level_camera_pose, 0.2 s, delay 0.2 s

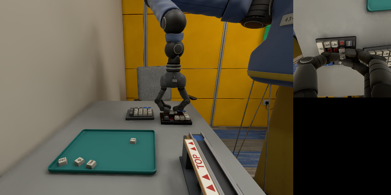R 111 238 581, 0 100 0, -99 0 16, 8, tips 0 -17 159, 15 16 161, -15 11 158. Base. Camera 286, 0 29 96, 100 1 0
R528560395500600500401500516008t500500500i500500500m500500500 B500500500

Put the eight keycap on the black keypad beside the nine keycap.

R528562395500600500401500516012t500498500i500503500m500502500
